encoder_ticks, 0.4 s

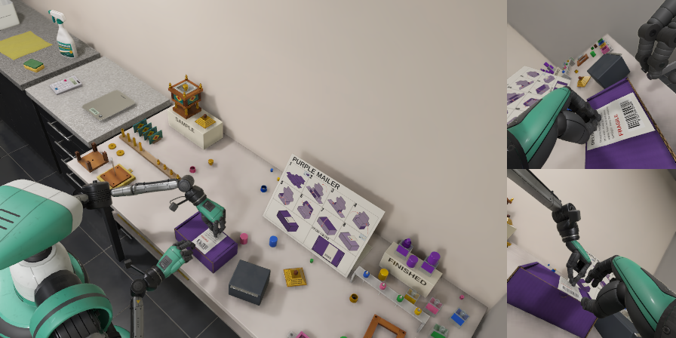R joints 9 39 -48 134 -54 -53 75, 459 -63 962, 81 12 -58, 57 8 81, 26, tips 15 26 125, 24 67 125, 6 67 125, -10 40 66, -21 39 59. L joints 65 17 -52 69 83 -61 -40, 598 -36 934, 7 -23 -97, -30 92 -24, 0, tips 16 -45 120, 25 -50 126, 4 -45 123, -10 -42 60, -21 -40 55. Torso joints 261. Base. Camera 48 -853 2267, 46 53 -71, 79 -62 5
2150,2486,1508,3569,1437,1444,2900,26,15,26,125,24,67,125,6,67,125,-10,40,66,-21,39,59,2787,2246,1462,2830,2988,1358,1594,0,16,-45,120,25,-50,126,4,-45,123,-10,-42,60,-21,-40,55,261,0,0,2048

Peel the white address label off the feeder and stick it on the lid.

2127,2634,1619,3635,1543,1470,2950,69,15,4,125,24,89,126,6,89,125,-10,40,66,-21,39,59,2759,2292,1457,2958,2957,1357,1684,0,14,-41,121,25,-52,126,4,-50,125,-10,-41,60,-21,-40,54,261,0,0,2048
